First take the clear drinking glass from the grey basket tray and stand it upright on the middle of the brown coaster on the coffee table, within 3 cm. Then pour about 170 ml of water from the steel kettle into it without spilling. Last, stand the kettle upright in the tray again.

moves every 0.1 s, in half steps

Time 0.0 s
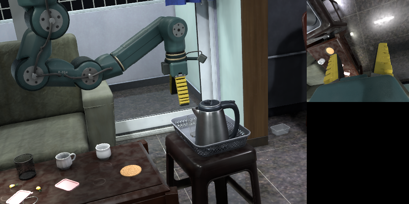C520 R508607553500600500520500402092e439572535

hold
B500503500
B500511500
B500521500
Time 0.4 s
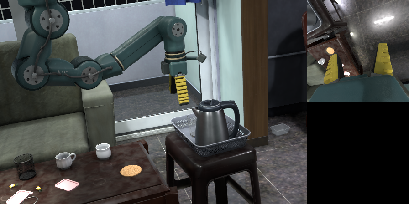C520 R508608555500600500520500402092e439572537

B500532500
B500541500
B500549500
B500556500
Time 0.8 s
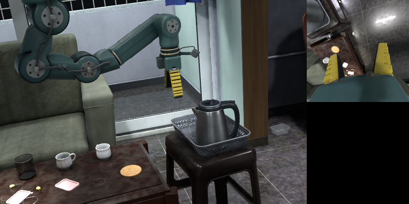C520 R504607574500600500520500402092e435572554

B499561500
B499564500
B500565499
B500565499
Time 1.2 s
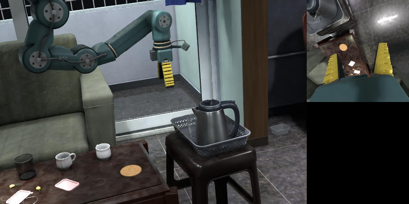C520 R498607603500600500520500402092e430573582

B500563500
B500559500
B500554500
B499547500
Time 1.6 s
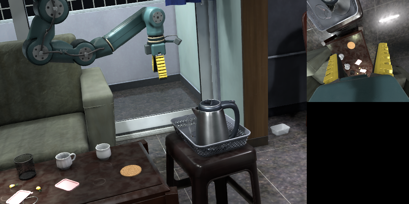C520 R493607628500600500520500402092e424572608

B499539500
B500529500
B500519500
B500509500
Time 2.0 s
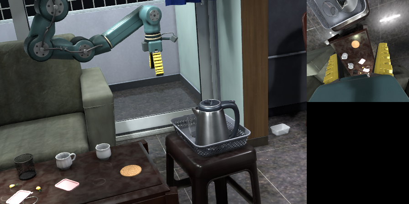C520 R490607639500600500520500402092e421572621

hold
hold
hold
hold
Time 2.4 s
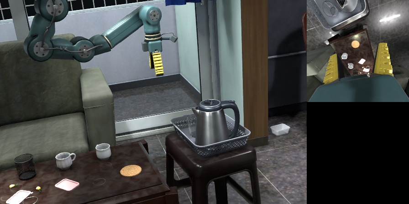C520 R490608639500600500520500402092e421572622

R507498507500506500500
R514494516500512500500
R527490528500522500500
R535488537500530500500
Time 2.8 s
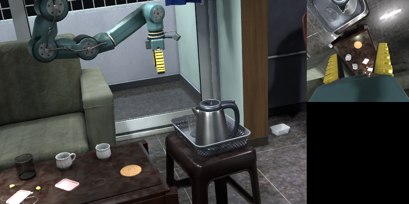C520 R494606643500600499507499400092e425571624

R542486544500534500500
R542484546500536498500
R542484544500536498500
R540484544502536500500
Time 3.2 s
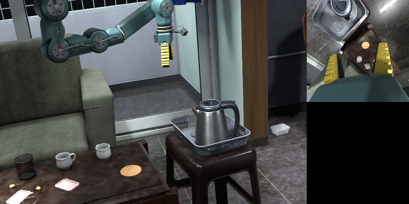C520 R504603654500600499479499402092e435567631

R542484544502536500500
R542486544500536498500
R542486546500536498500
R542486546502536498500
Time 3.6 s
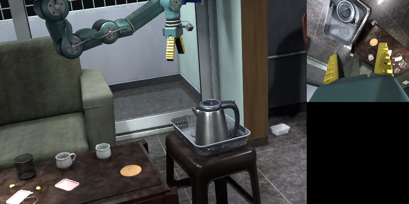C520 R513600664499600500453499412092e444561638

R542484544502536498500
R543484542500536498500
R542484544500536498500
R542486546500534500500
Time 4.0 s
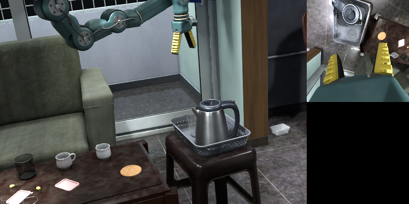C520 R523596673500600499430499428092e453552646

R540486544502534498500
R539486540502532498500
R528490530500524498500
R521492521500516498500
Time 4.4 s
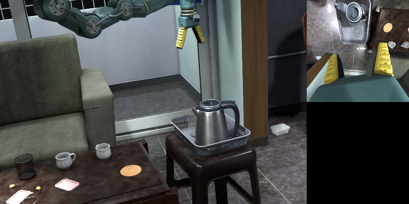C520 R530594681500600500417500445092e461542652

R509498509
hold
hold
hold
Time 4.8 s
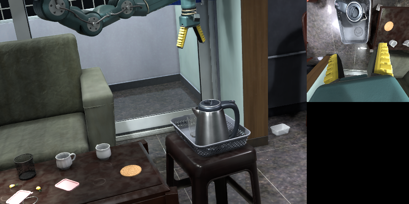C520 R531594682500600500416500446092e462540653

R500504500
R500512500e502526500
R500522500e500536500
R500530500e500534500
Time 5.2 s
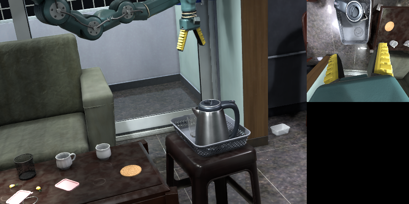C520 R531597682500600500416500446092e462545653

R500534500e500536500
R500544500e500546500
R500550500e500550500
R500556500e500552500
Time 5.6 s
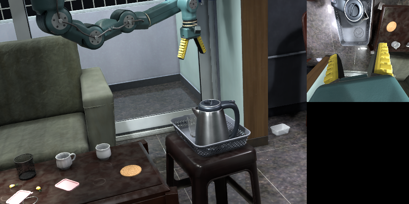C520 R531608682500600500416500446092e462555653

R500556500e500550500
R500548500e500546500
R500542500e500544500
R500542500e500542500
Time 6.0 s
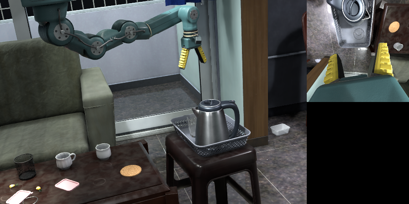C520 R531619682500600500416500446092e462565653

R500540500e500540500
R500540500e500540500
R500538500e500540500
R500542500e500540500
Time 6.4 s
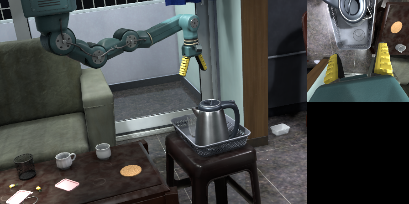C520 R531627682500600500416500446092e462574653

R500536500e500538500
R500538500e500538500
R500538500e500538500
R500538500e500536500
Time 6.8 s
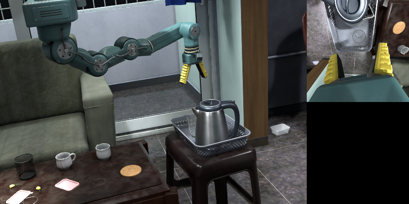C520 R531636682500600500416500446092e462583653

R500532500e500534500
R500532500e500534500
R500534500e500534500
R500534500e500532500
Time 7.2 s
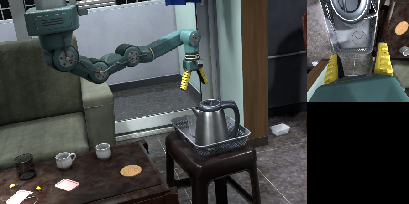C520 R531644682500600500416500446092e462591653

R500528500e500530500
R500528500e500530500
R500530500e500530500
R500530500e500530500
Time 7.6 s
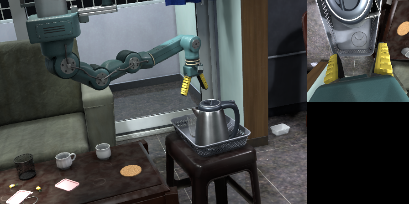C520 R531650682500600500416500446092e462597653

R500530500e500530500
R500528500e500528500
R500528500e502528500
R500528500e502528500
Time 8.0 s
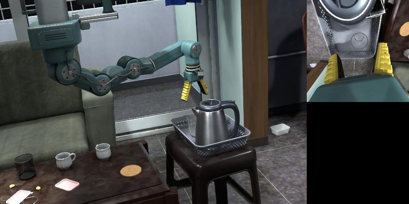C520 R531657682500600500416500446092e462604653

R500526500e500528500
R500526500e500528500
R500524500e500526500
R500518500e502522502
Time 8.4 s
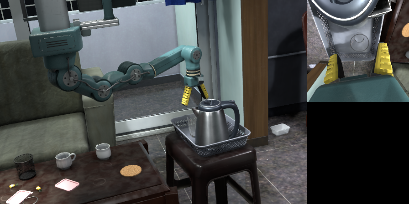C520 R531662682500600500416500446092e462610653

Re502514502
R500502500
hold
hold
hold
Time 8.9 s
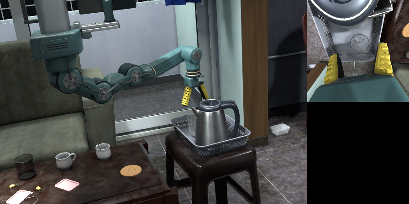C520 R531662682500600500416500446092e462612653

R498516500
R496532499
R490552499
R490564499
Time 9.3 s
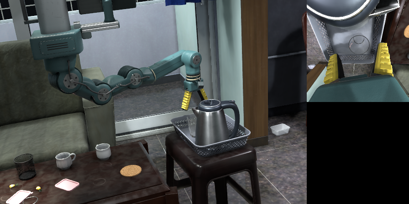C520 R530669682500600500416500446092e461616653

R492568499
R496562499
R498558500
R498552502
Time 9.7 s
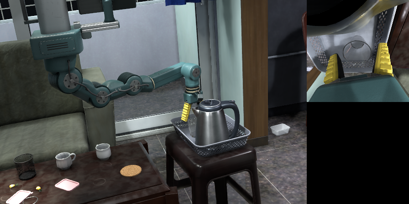C520 R529683682500600500416500446092e460622652

R500542500
R502532500
R502518500
hold
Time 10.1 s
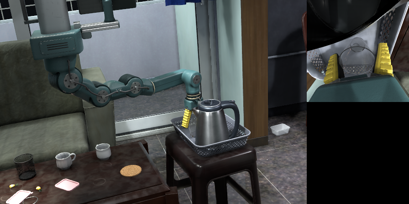C520 R529690682500600500416500446092e460624653

hold
R498502500500502500460e498514498
R500500500500502500460
R498500498500500500460
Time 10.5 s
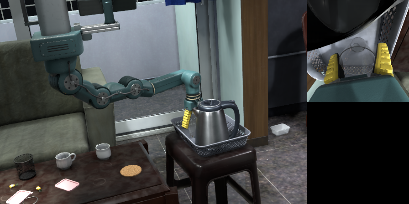C520 R528691682500600500415500447087e460626652

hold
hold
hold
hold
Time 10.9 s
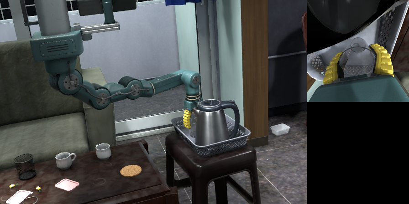C520 R528690682500600500416500447067e460626652

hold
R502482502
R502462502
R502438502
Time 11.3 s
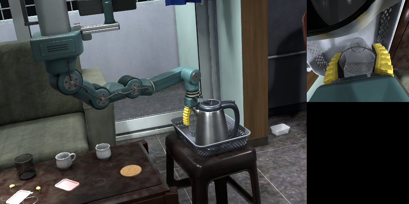C520 R529685682501600500416501447077e460625652

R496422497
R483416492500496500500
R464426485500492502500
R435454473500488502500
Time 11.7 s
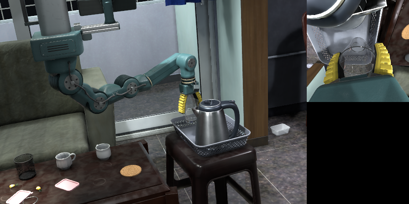C520 R523668679501600501418501443082e456623650

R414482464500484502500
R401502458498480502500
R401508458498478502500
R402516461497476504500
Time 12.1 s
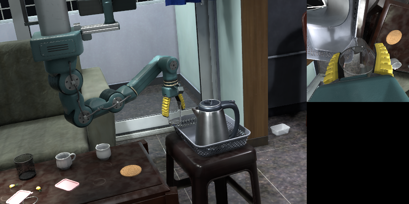C520 R502668671501600501427501431079e440635641

R405524459497474504500
R408532461500470502500e419518445
R412538464500466502500e421522445
R418544467500464502500
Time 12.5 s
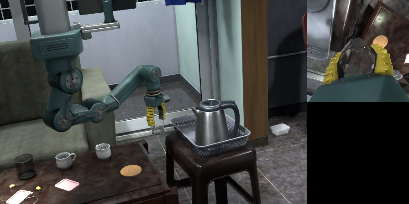C520 R482675662501600501446501416067e421639629

R422546467498462502500
R423546469498462502500
R426548468500464502500
R428550468500466502500
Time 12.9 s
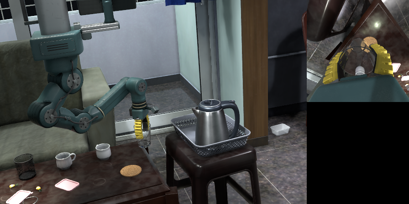C520 R465686655500600500471500404067e406644616

R431552471500470502500
R441552476500476502500
R450552481500482502500
R460554484500486500500
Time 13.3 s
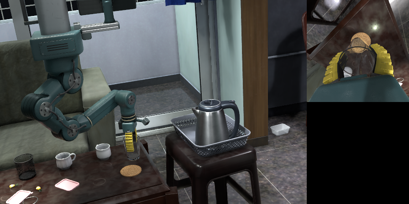C520 R453698650500600500488500401067e396646604

R466554485500490500500
R473546488500494500500
R483532494500496500500
R490516497
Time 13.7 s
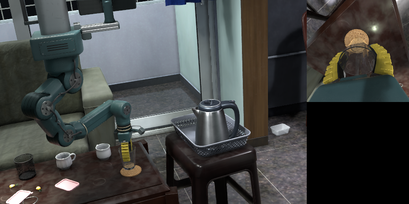C520 R447707648500600500493500400067e392648598

hold
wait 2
R502500500
R502504500
R502506502
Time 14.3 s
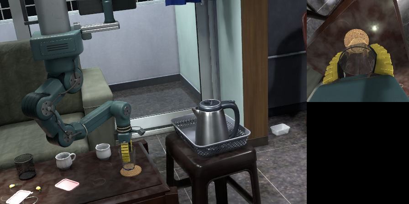C520 R447707648500600500493500400067e392649598

R502508502
R504508503
R504508503
R504508503
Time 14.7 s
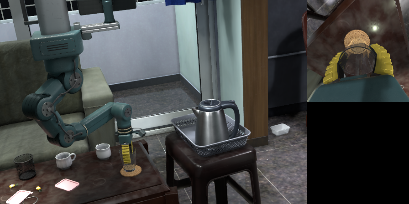C520 R448709649500600499493499400067e393649599

R502508502
R500508502
R500508500
R500510500
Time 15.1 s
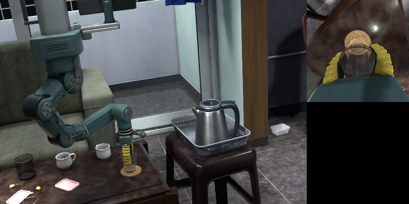C520 R448711649500600500493500400067e393650599

R500498500
hold
hold
hold
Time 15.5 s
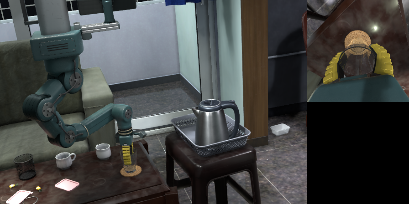C520 R448711649500600500493500400066e393650599

hold
hold
R500500498500500500519
hold
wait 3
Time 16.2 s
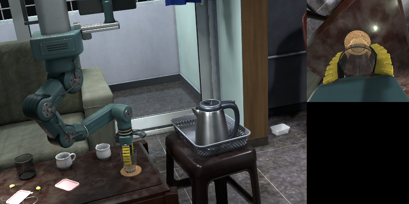C520 R448711649500600500493500400066e393650599

hold
hold
hold
hold
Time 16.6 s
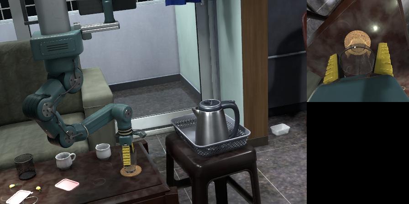C520 R448711649500600500493500400092e393650599

hold
R500486500
R500466500
R500444500
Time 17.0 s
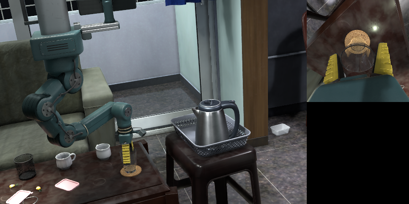C520 R448707649500600500493500400092e393649599

R504426503
R520422503501500496500
R542424504503500490497
R566434505504500484500
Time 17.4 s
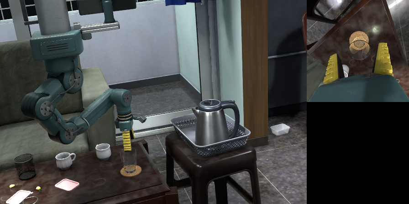C520 R453691649504600501493502400090e394647602

R582444505503500480497
R588448506503500478500
R590450506505500476500
R590450506505500476500
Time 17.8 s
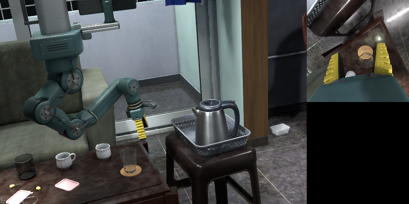C520 R472679650519598505494506400087e401647611

R588448506503500478495
R588446508501500480500
R588446508500502482500
R588446506498502482500
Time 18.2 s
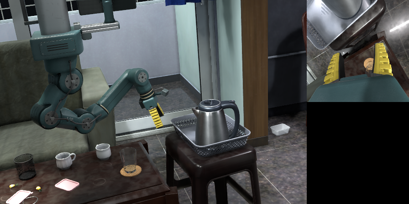C520 R491667652533594506494508401082e411645619

R588446506498500484496
R588446506496500487500
R588446506493502489497
R588446508493502489500
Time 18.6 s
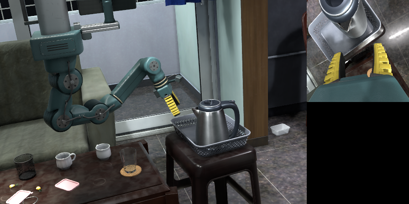C520 R510655653541591503494506400077e426639628

R586446508493502489500
R582446505493502489500
R576450506495500489497
R558464506497500492500
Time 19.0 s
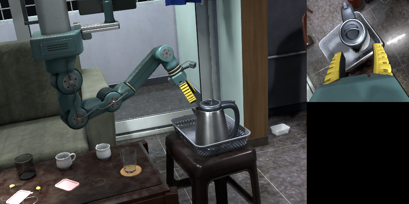C520 R528643654548588498493502400074e440630635

R536478503497500496500
R518490502
hold
hold
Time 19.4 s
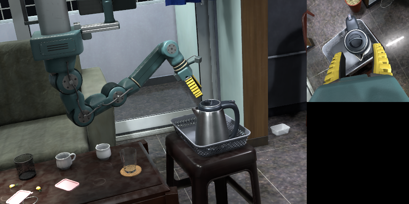C520 R533640654549587497493500400074e444627637

hold
hold
Re507522505
Re507522505
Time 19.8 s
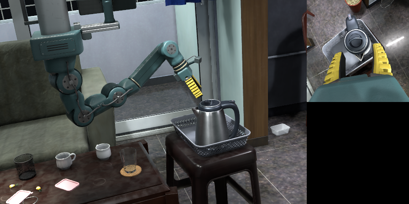C520 R533640654549587497493500400074e444628637

hold
R508504499
R524508499
R551514499500500498497
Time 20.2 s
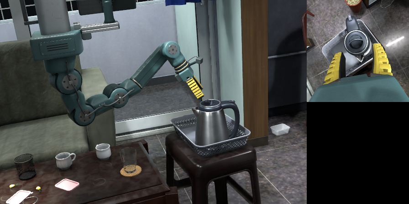C520 R536641654549587497493500400074e446628637

R577524496
R591530496500500498495
R598532495
R587536496
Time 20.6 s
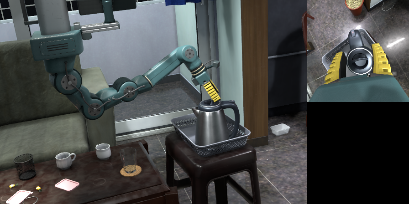C520 R555647653549587497493500400070e458622639

R569542497
R551546497
R536548499
R528544500
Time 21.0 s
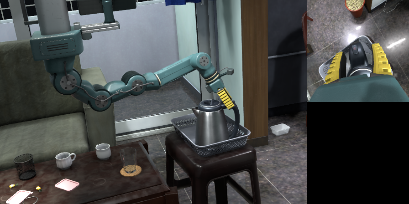C520 R567657653550587497493500400070e466617640

R522538499
R514524498
R506510499
hold
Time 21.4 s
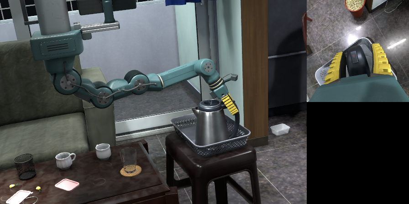C520 R570663652550587497493500400070e468617640

hold
R500500500500500500460
R500500500500500500460
R500500500500500500460
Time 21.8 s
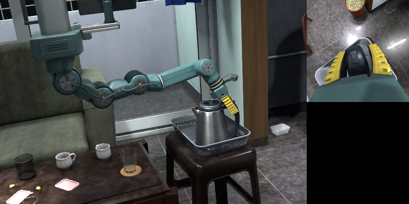C520 R570663652550586497493500400052e468617640

R500500500500500500460
R500500498498500500460
R498500498500500500490
R498500498500500500490
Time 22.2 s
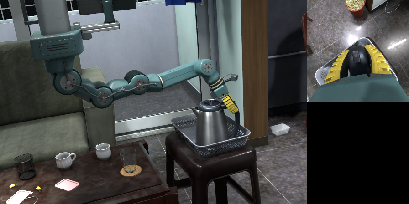C520 R570663653550586497493501400037e468617640

R498500498500500500490
hold
hold
hold
